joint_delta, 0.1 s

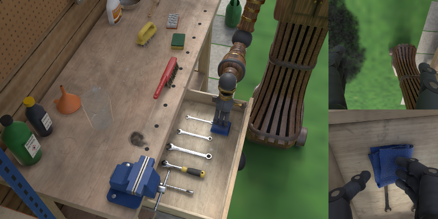R joints 11 7 91 7 -99 1, 527 -281 52, 7 1 -100, 100 -1 7, 45, tips 0 -32 145, 23 30 147, 0 30 147, -23 30 146. L joints -10 141 120 -47 58 -68, 436 370 454, 0 0 -100, 0 -100 0, 126, tips 0 76 145, 23 -74 147, 0 -74 147, -23 -74 147. Torso joints 791. Camera 1517 -176 1350, -58 -23 -78, -32 95 -5

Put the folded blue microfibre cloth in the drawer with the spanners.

R519502469505486497500t500500500m500501501r500500500
